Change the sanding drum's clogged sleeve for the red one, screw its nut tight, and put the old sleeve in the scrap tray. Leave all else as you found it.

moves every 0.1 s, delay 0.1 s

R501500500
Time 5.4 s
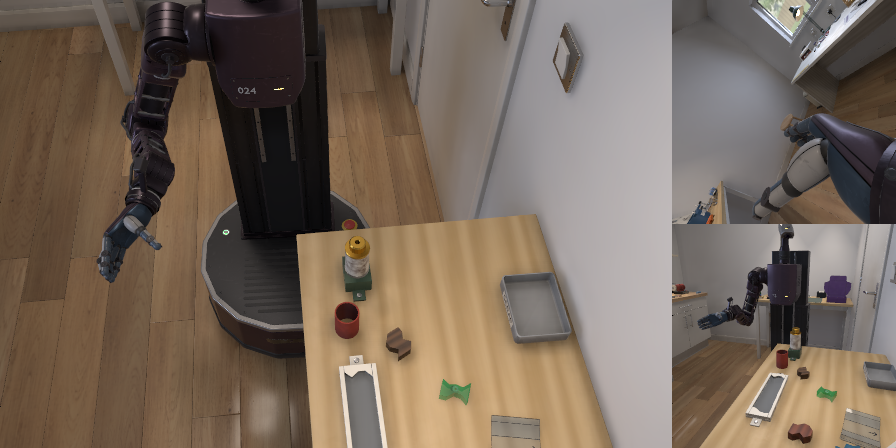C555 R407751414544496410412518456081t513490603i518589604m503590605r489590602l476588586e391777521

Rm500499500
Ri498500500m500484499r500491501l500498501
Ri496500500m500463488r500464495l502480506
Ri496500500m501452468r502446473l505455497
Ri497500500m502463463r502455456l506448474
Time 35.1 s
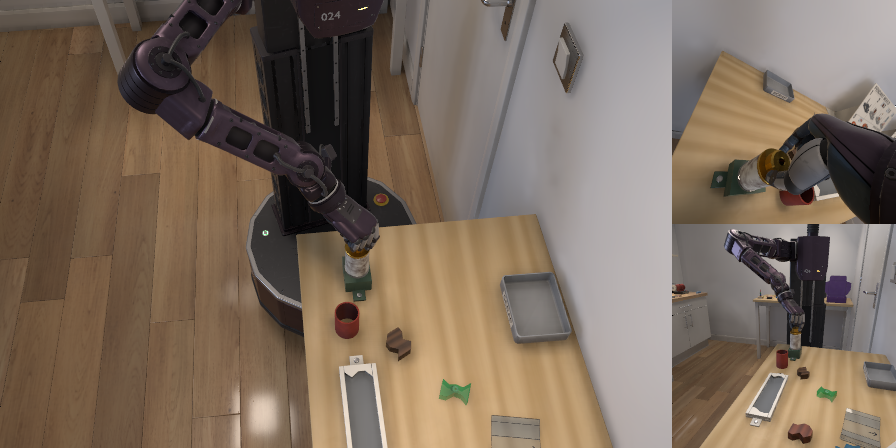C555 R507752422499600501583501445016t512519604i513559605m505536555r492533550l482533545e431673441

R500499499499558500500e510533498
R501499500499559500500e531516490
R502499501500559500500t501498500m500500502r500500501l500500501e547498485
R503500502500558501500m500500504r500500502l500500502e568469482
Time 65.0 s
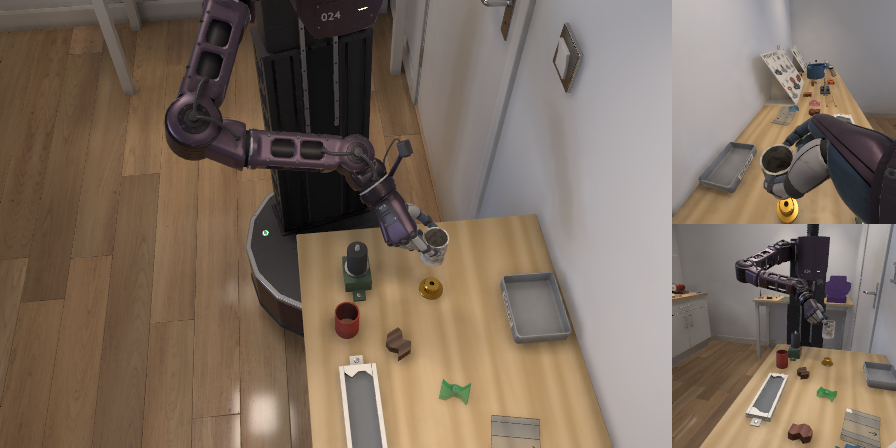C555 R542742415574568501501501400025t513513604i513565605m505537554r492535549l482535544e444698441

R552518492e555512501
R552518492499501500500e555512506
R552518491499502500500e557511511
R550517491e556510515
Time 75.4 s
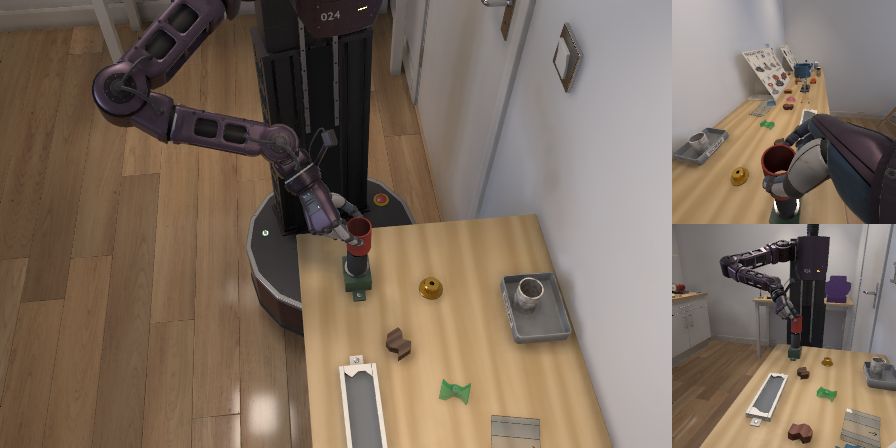C555 R507742422570572501502500400026t514513604i513565605m505538554r491535548l482534544e412693456

hold
Rt499508499r500501500
hold
R500500501
R500502502
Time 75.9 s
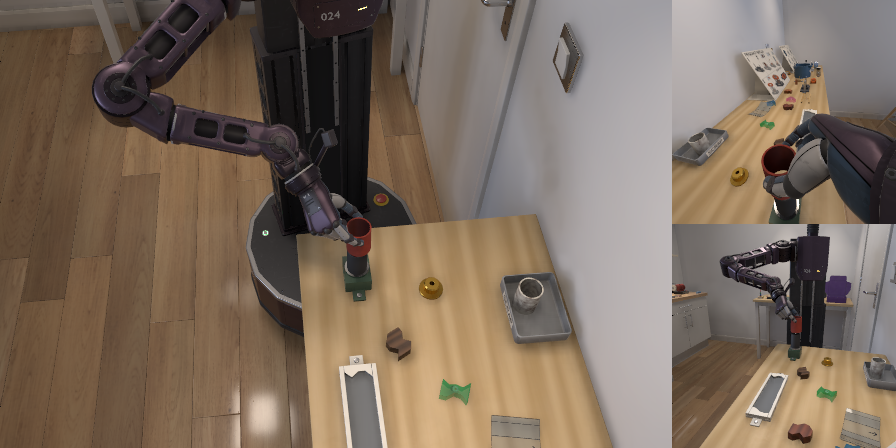C555 R507742422570572501502500400025t513513604i513565605m505538554r491536548l482534544e412693456

R499504502
R499505502
R500505501
R501505501
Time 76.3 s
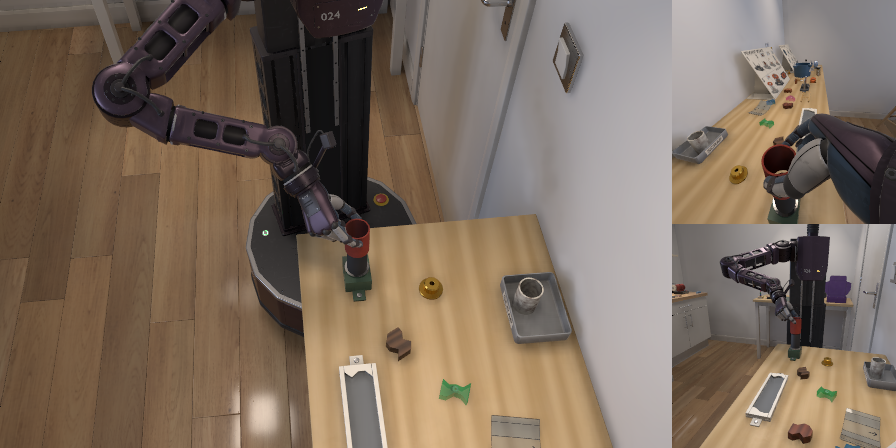C555 R506743422570571501502500400025t513513604i513565605m505538554r491536548l482534544e412694456

R501505501
R501504501
hold
hold
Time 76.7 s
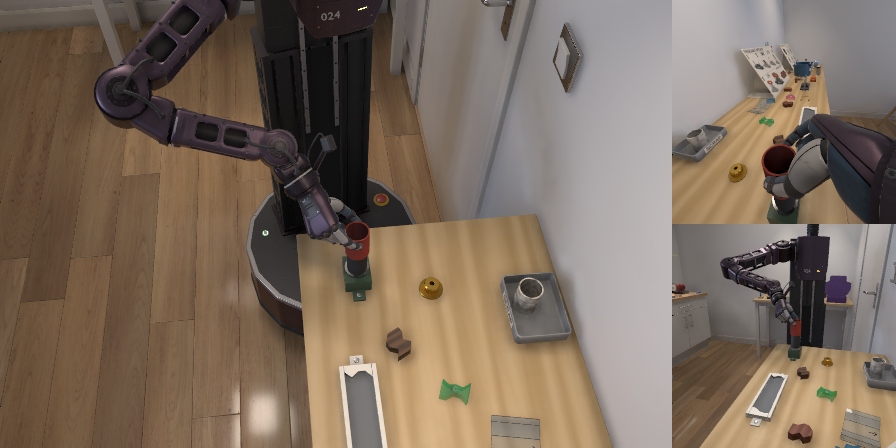C555 R506745422570571501502500400025t513513604i513565605m505538554r491536548l482534544e412695456

hold
R500508501
R500517501t502508499i500492499
R501524501
R501526501
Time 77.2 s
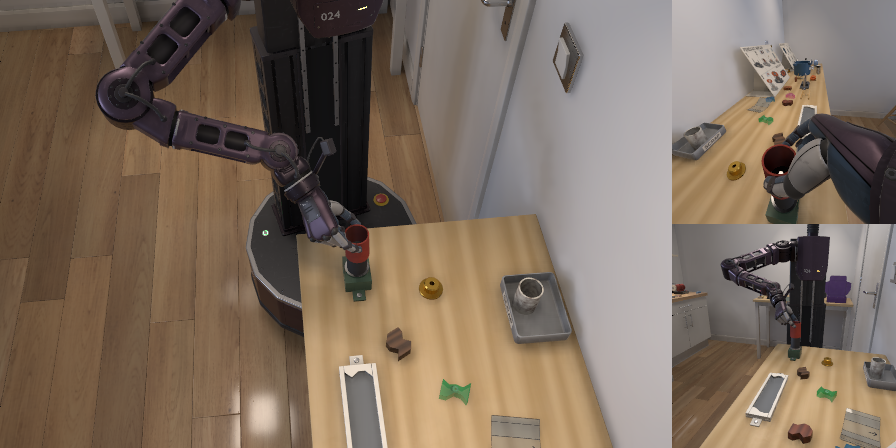C555 R506749422570572501502500400025t513513604i513565605m505538554r491536548l482534544e413697457

R501524501e505510500
R501518501e504507500
R500510501
hold
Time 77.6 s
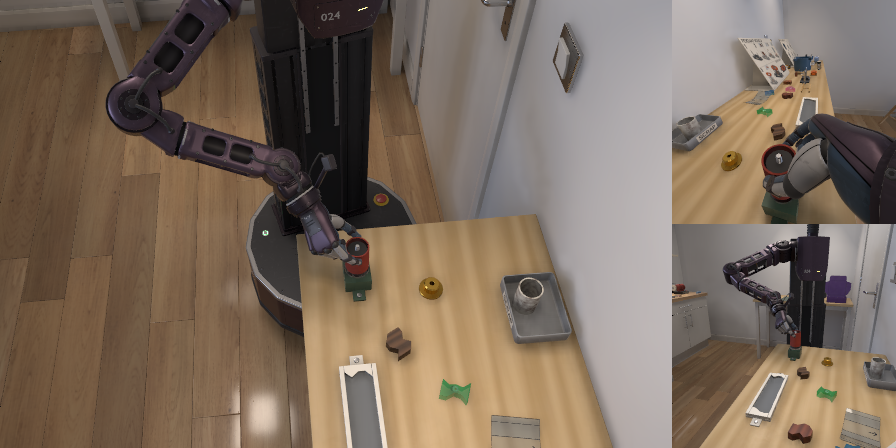C555 R506758422570571501502500400025t514513604i513565605m505538554r491536548l482534544e415702457

Rt500507500
hold
hold
Rt499504500i500496500
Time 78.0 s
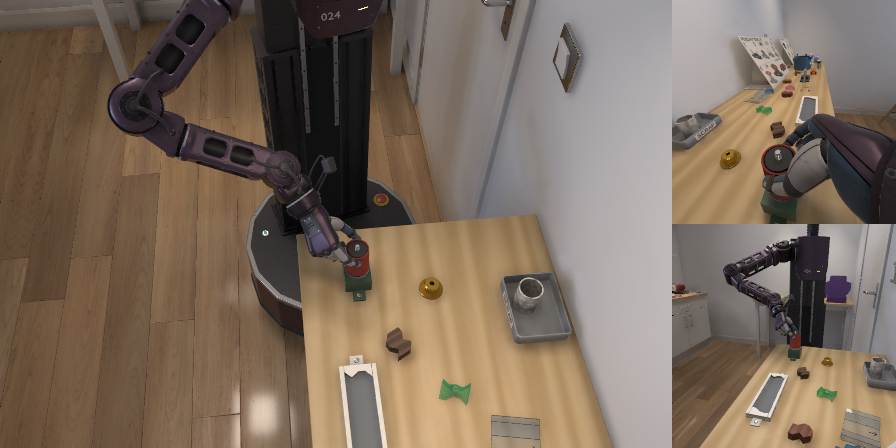C555 R506759422570572501502500400025t514513605i513565605m505538554r491536548l482534544e415702457

Rt500500499i500500501
R501500501501500501500t500498500i500502500
R500499501t500496500i500504500
R494493501t500492500i500507499m500499502r500500501l500500501
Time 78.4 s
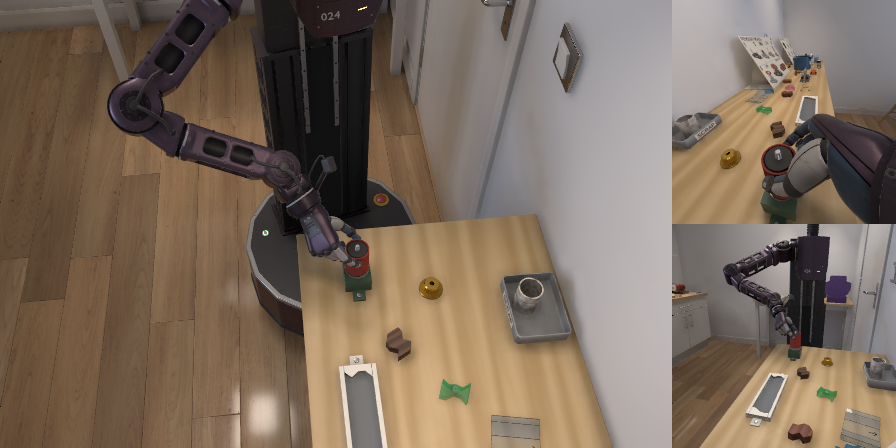C555 R506759422569572502502501400028t514512604i512567606m505538554r491536548l482534544e415702457

R488485500t499499500i500501500m500499504l500500502
R486472499499499502500i500498500m500500505r500497503l500499502
R490461499498498506500m500500505r500498503l501498503
R501456499498496510500t499502500m500500504r500499502l501498503
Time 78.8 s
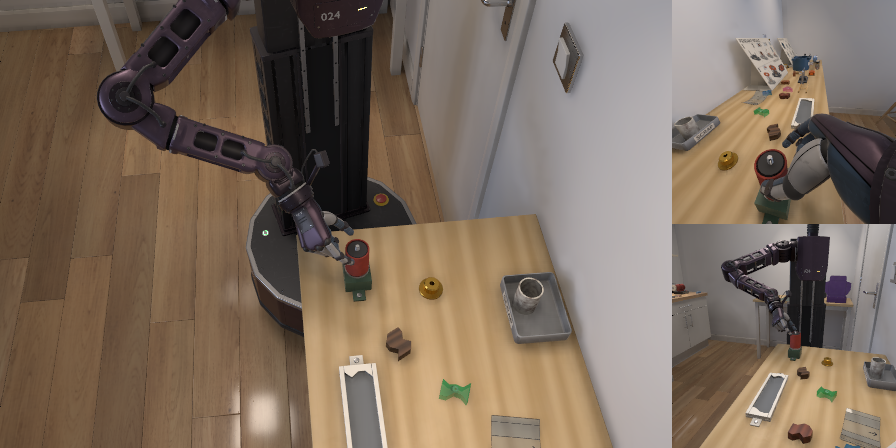C555 R502751422568573502502500400031t514509605i512569606m505537558r492534550l482534545e410694458

R513459498498494514500r500500502
R524474497497493516500m500500502r500500502e524479474
R531493497497493517500l500500501
R536512495497493517500r500500502l500500501
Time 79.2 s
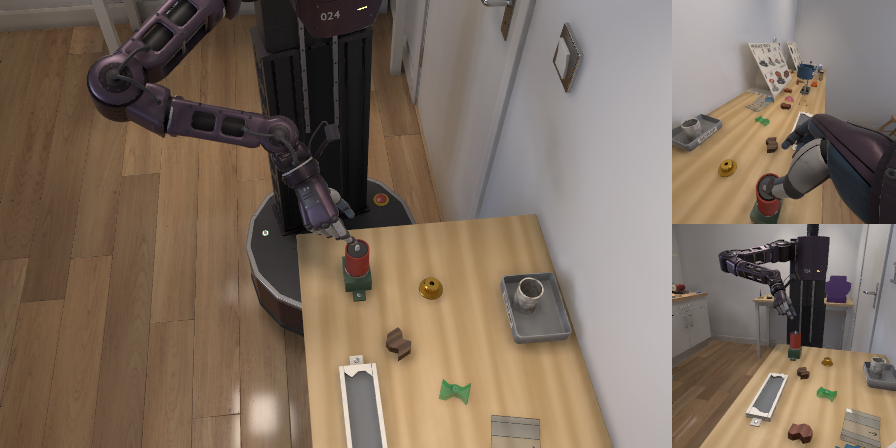C555 R507738421552585503510497401029t513511605i512568606m505537562r492533553l482532548e418686449

R538525495497493517500
R539532495497493516500r500500502l500500501
R540535496497494516500e558511482
R540536496497494516500l500501501e560511487
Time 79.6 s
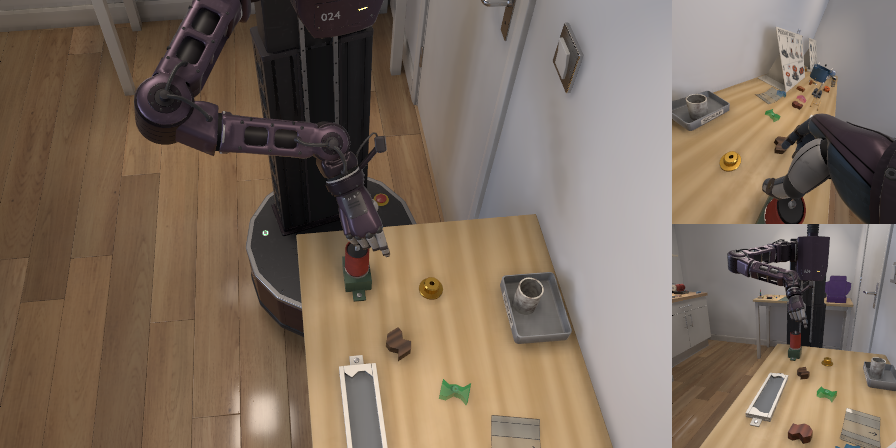C555 R521749418530595504521498402029t513511605i512568606m505537562r492533555l482532549e441690439

R539536496497494515500e559512493
R537535497497494515500e558513498
R534532497497495513500e554513503
R526524497498496510500
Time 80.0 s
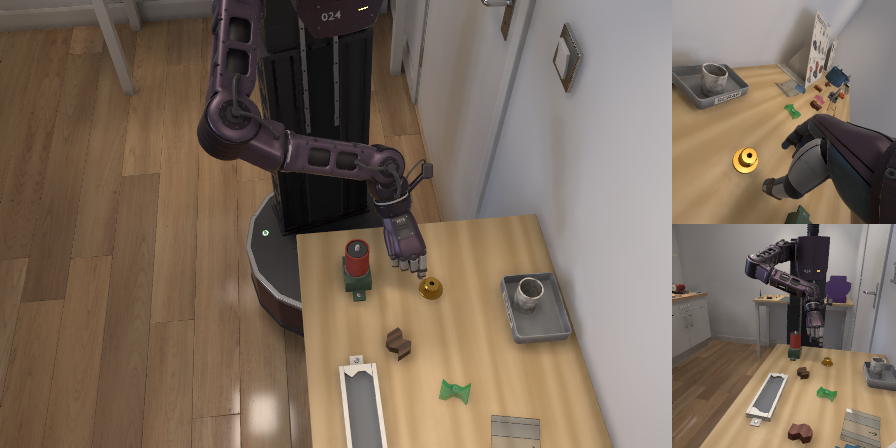C555 R536764416509600502530499405029t513511605i512568606m505537562r492533555l482533550e465695438

R518516499498497507500
R509508500
hold
R501500501500500500500
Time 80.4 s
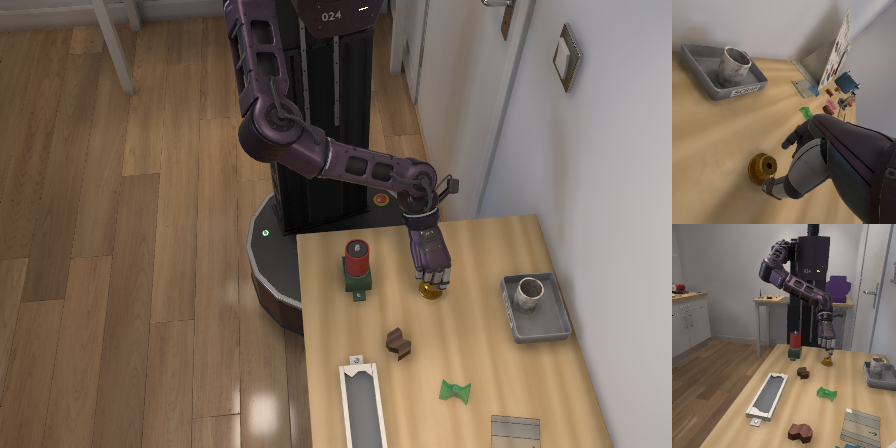C555 R542770416500600500533500406029t513511605i512568606m505537562r492533556l482533550e473697440

hold
hold
hold
R500507500
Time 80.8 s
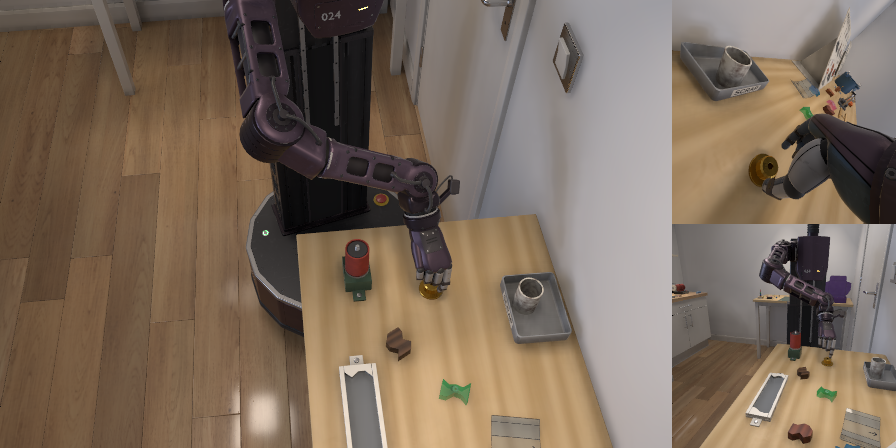C555 R543770416500600500533500406029t513511605i512568606m505537562r492533556l482533550e473697440

R500514500
R500518500
R500516501
R500510501
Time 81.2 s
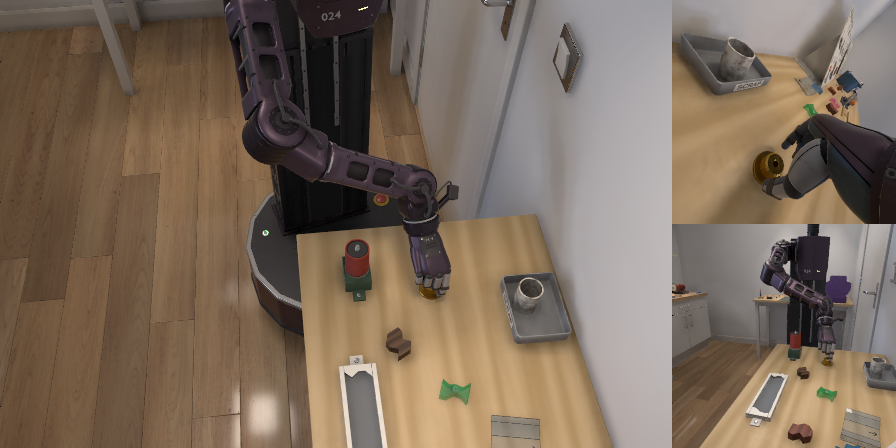C555 R542775415500600500533500406029t513511605i512568606m505537562r492533556l482533550e474700441

R500503501
hold
Rt500506500i500494500
Rt500512500i500488500
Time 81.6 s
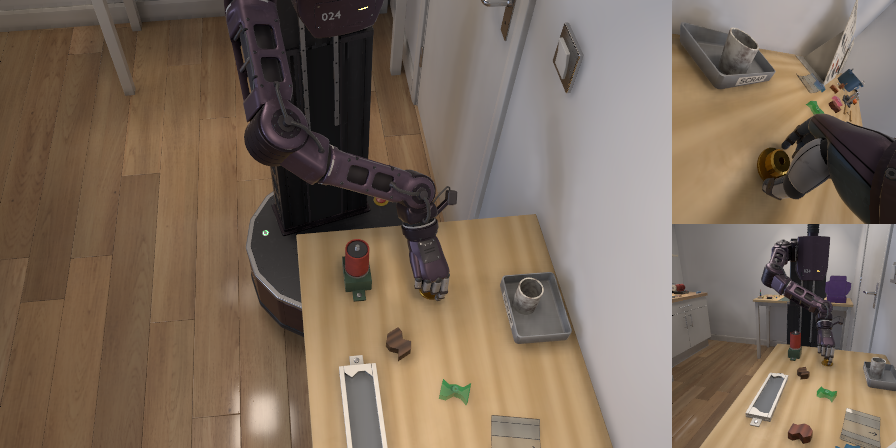C555 R542777415500600500533500406029t513511605i512568606m505537562r492533556l482533550e474702442

Rt500512500i500488500
Rt500509500i500493500
Rt500504500
Rt500506498i501489497r500500499
R501500501t501514495i503481494m500500497r500500498l500500498
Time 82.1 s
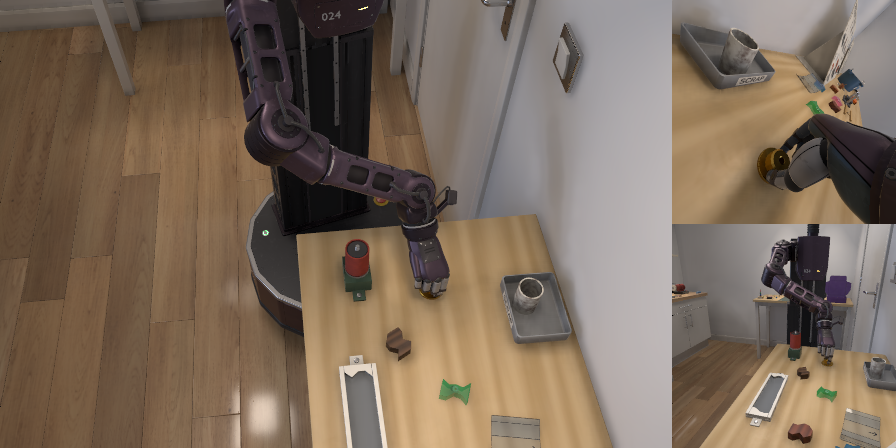C555 R542777415500600500533500406013t513521605i512557606m505537562r492533555l482533550e474702442

Rt502521492i504475490r500500497l501500498
Rt502522493i504477492
Rt502523493m500500497r500500498l501501498
Rr500500498
Rm500500497r500500498l500500498
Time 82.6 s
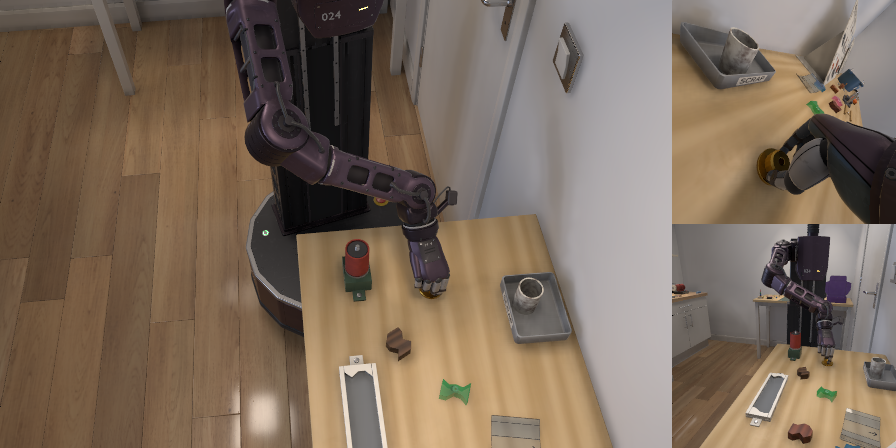C555 R542778415500600500533500406013t513521604i513555605m505537558r492533552l483533547e474702442

hold
Rm500500498r500500498l500500498
R500495501
R499486501m500500498r500500498l500501498
R493474502500498500500e486482491
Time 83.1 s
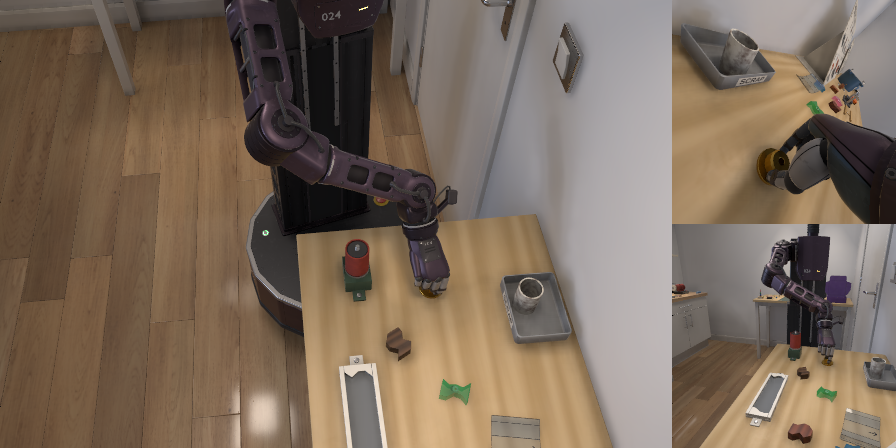C555 R542777415500600500533500406013t513521604i513555605m505537555r492533550l482534545e474702442

R485465503500494500500e477472487
R477459505500492500500t503523492m500501498r500501499l500501499
R473457506500491500500
R471456507500491500500
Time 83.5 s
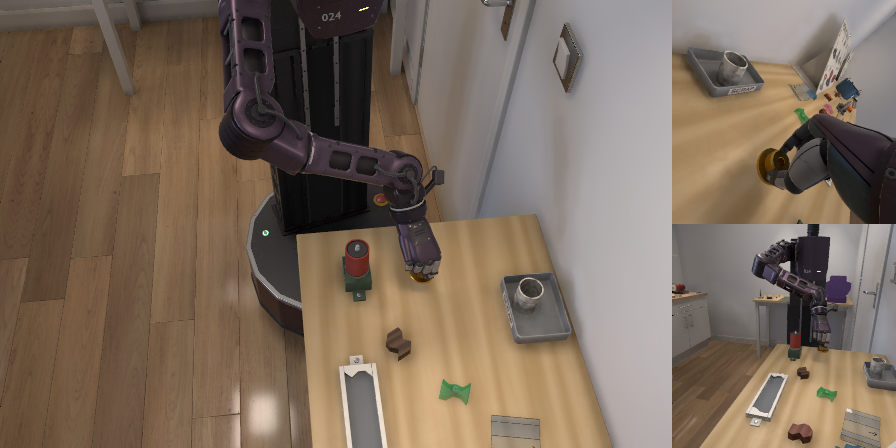C555 R534760417500600500542500409013t513521604i513556606m506538553r492534548l482535543e461689437

R472457507500490500500
R470458507500489500500t502522493r500501499e459467501
R466462507500488501500e457467505
R463477508500488501500t502521493i504478492
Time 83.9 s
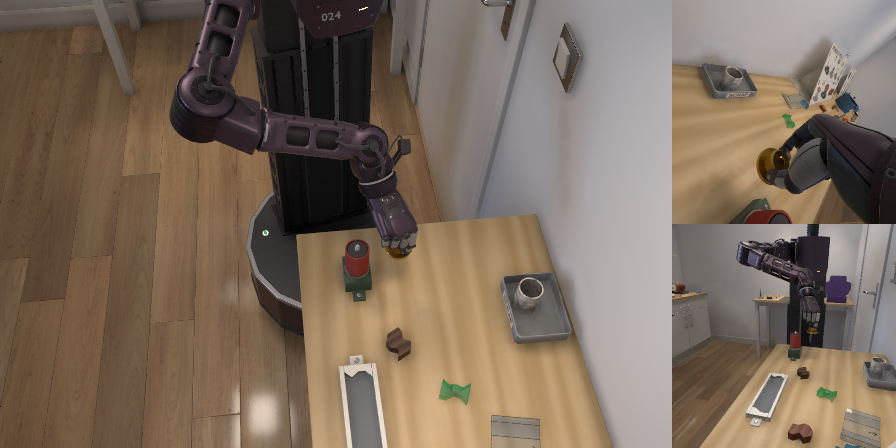C555 R521744419500600500555500417013t513521604i513556606m506538552r492535547l482535543e444677437

R463500508501489500500
R470515507501491500500t502520493i503479492r499501500
R480518505500494500500t502521493i500478491
R489512503500496500500
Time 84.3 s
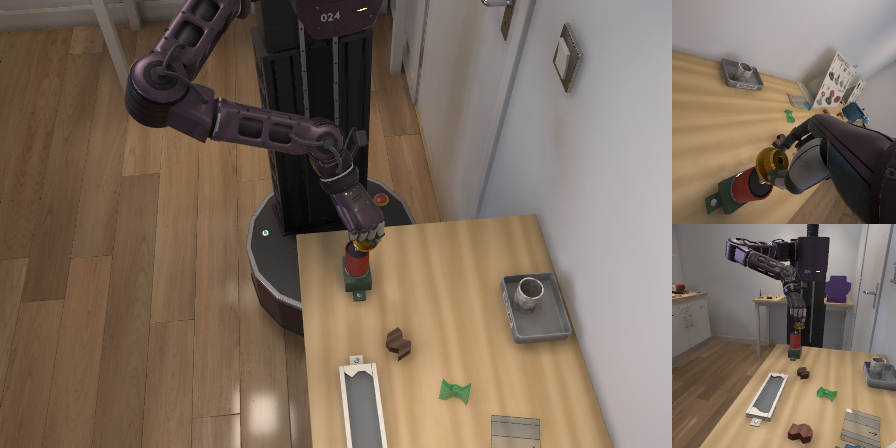C555 R509747421500600500566500424013t512521604i514556606m506538552r491536547l482535543e430677441

R496506502t504522492
hold
hold
hold
